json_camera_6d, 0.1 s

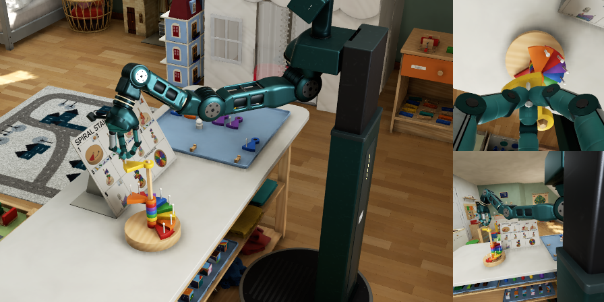R -302 9 1929, 1 86 51, 61 -41 68, 0, tips 0 -8 151, 7 4 151, -6 3 151. Base. Camera 1327, 1 -85 -52
{"arm": {"position": [-0.302, 0.009, 1.929], "rotation": [-0.789, -0.303, 0.534, 0.614, -0.409, 0.675], "gripper": 0.000, "thumb": [0.000, -0.008, 0.151], "index": [0.007, 0.004, 0.151], "middle": [-0.006, 0.003, 0.151]}, "base": [0.000, 0.000, 0.000]}

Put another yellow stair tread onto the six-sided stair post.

{"arm": {"position": [-0.302, 0.023, 1.938], "rotation": [-0.789, -0.297, 0.538, 0.614, -0.414, 0.672], "gripper": 0.000, "thumb": [0.001, 0.005, 0.143], "index": [-0.004, -0.010, 0.141], "middle": [0.001, -0.004, 0.146]}, "base": [0.000, 0.000, 0.000]}
